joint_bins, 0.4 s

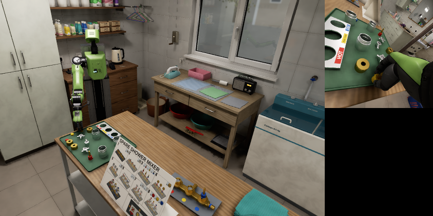R joints 47 6 66 -76 7, 714 -222 855, 0 0 -100, 99 -17 0, 17, tips 15 30 124, 24 61 125, 6 63 125, -10 40 63. Torso joints 637. Base. Camera 2194 -187 1775, -81 35 -47, 38 93 3

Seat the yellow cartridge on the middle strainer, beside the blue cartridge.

140 128 141 104 127 5 128 128 129 127 127 128 128 128 128 128 128 126 128 128 128 128
